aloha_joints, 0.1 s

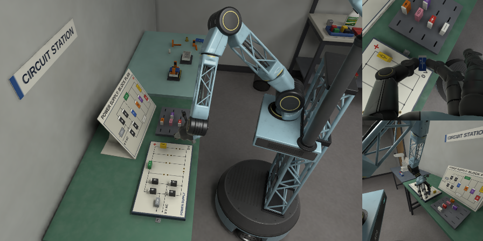R joints -4 45 50 125 102 -72 66, 530 237 97, 35 -47 -81, -76 -65 5, 11, tips 0 -19 175, 30 98 175, 0 15 177, -30 95 176. Torso joints 516. Camera 243 1141 1127, 23 -68 -70, -94 -35 2
[-0.069, 0.791, 0.865, 2.174, 1.788, -1.252, 1.146, 0.07, 0.000, -0.019, 0.175, 0.030, 0.098, 0.175, 0.000, 0.015, 0.177, -0.030, 0.095, 0.176, 0.516]

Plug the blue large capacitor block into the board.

[-0.105, 0.788, 0.882, 2.198, 1.710, -1.223, 1.090, 0.00, 0.000, 0.010, 0.160, 0.030, 0.098, 0.175, 0.000, -0.028, 0.150, -0.030, 0.095, 0.176, 0.516]
